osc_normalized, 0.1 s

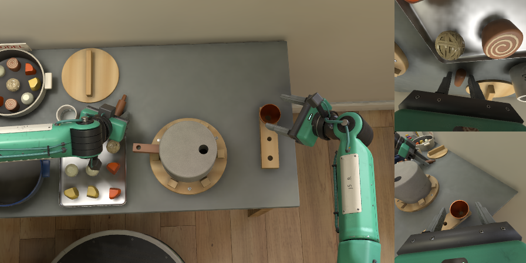R 640 -358 82, 22 74 -63, 96 -28 1, 72. L 572 49 16, 53 -8 -84, 14 99 -1, 40. Base. Camera 278 -223 1348, 21 4 -98, 20 -98 0

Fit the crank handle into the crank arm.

[0.000, 0.000, 0.000, 0.000, 0.000, 0.000, -0.32, 0.000, 0.000, 0.000, 0.000, 0.000, 0.000, 0.78, 0.000, 0.000, 0.000]
